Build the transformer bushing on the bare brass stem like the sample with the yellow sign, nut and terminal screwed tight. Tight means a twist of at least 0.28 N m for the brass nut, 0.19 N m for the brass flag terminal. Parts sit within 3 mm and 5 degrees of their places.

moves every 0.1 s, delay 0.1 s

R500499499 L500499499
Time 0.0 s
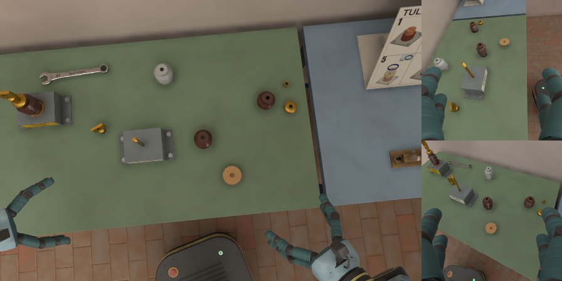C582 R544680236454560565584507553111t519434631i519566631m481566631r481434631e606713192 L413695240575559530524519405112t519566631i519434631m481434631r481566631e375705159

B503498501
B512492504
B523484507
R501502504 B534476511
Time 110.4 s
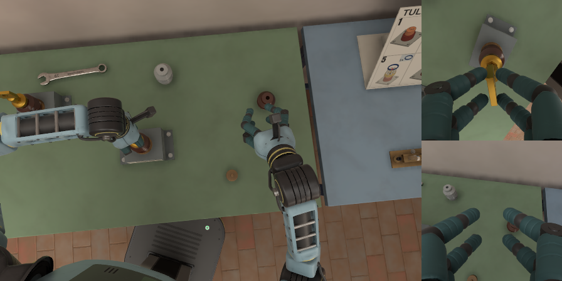C582 R528699293481567572597500525026t519479631i519521631m481521631r481479631e552712198 L447724286498600499526500403009t518512631i519487631m481488631r481514632e373677271

L500499499500578500500r500496498
L499499499500579500500r500496499
L499500499500579500500
L499498500500574500500r500495499
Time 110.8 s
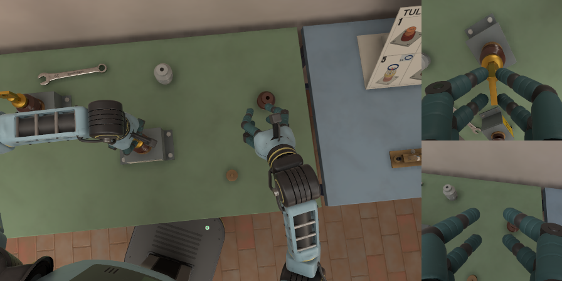C582 R528699293481567572597500525026t519479631i519521631m481521631r481479631e552712198 L447724286498600501440500420007t518512631i519488631m481488631r481514631e372675272

L500489499500553500500
L500479500500525499500
L500480499500487500500i500501500r500495498
L500487499500455500500
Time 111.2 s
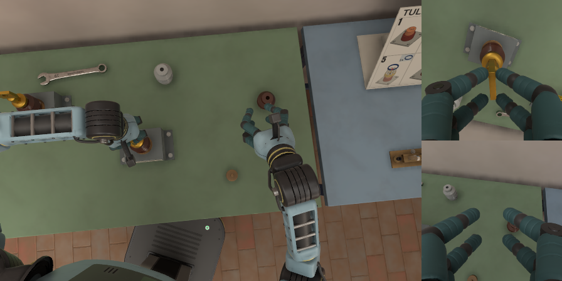C582 R528699294481567572597500525026t519479631i519521631m481521631r481479631e552712198 L446720286499600502407500462007t518512631i519489631m481488631r481511631e372672272

L500495498500434500500i500499500r500501500
L500499499500425500500
L500500499500422500500r500503501
L500500499500421500500
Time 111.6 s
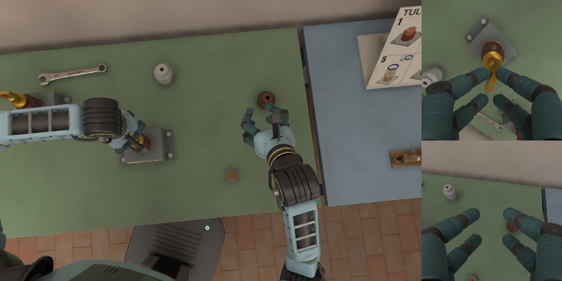C582 R528699293481567572597500525026t519479631i519521631m481521631r481479631e552712198 L447718286498600501455500411007t518512631i519489631m481488631r481510630e373673272

L500500499500421500500
L500500499500422500500
L499500499500422500500
L499499499500422500500
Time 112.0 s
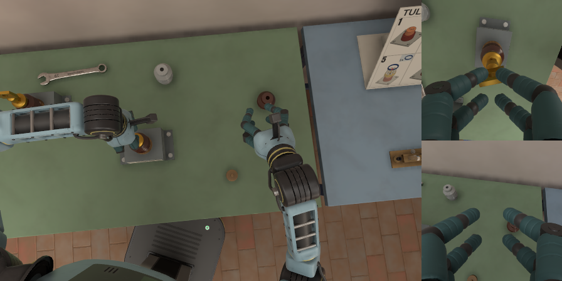C582 R528699293481567572597500525026t519479631i519521631m481521631r481479631e552712198 L447719286498600499532500405007t518512631i519488631m481488631r481512631e373675272

L499499499500422500500
L500500499500422500500e499504498
L500500499500422500500
L500502499500426500500
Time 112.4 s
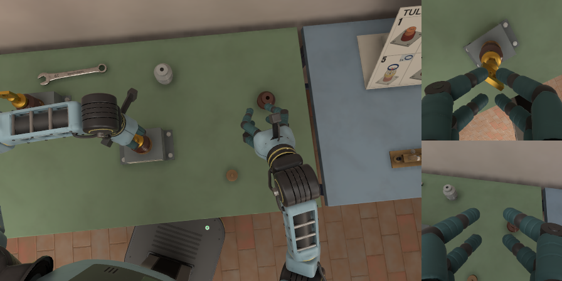C582 R528699293481567572597500525026t519479631i519521631m481521631r481479631e552712198 L446719286500600498597499476007t518512631i519488631m481488631r481512631e373677271

L500510498500446500500
L500519499500474500500
L500518498500514500500
L500512499500546500500
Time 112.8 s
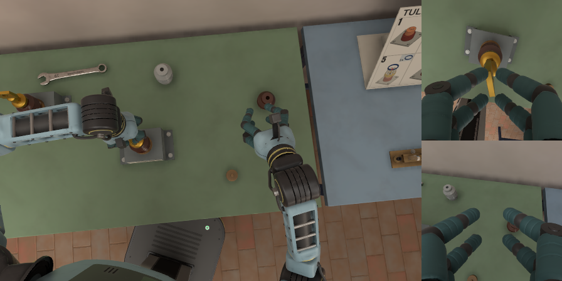C582 R528699293481567572597500525026t519479631i519521631m481521631r481479631e552712198 L447721286501600498595499531007t518512631i519489630m481488631r481512631e372679270

L501506499500567500500
L501501500501575500500i500501500
L500499499501578500500i500502500
L500499498500578500500
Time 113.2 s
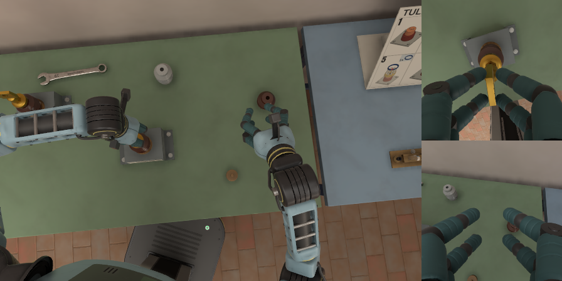C582 R528699294481567572597500525026t519479631i519521631m481521631r481479631e552712198 L447724286500600498596500470010t518512631i519486631m481488631r481513631e373678271

L499500498500578500500i500503500
L499500499500578500500i500504499r500498499
L499500499500579500500r500497499
L499500499500579500500
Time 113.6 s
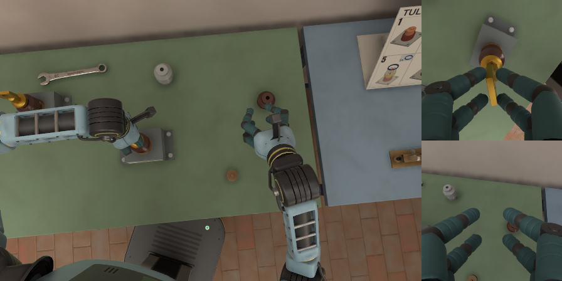C582 R528699293481567572597500525026t519479631i519521631m481521631r481479631e552712198 L447724286498600499537500407009t518512631i519487632m481488631r481514632e373676272

L499500499500579500500i500503499r500496499
L499499499500578500500
L499499500500578500500r500496499
L499499500500574500500r500496499
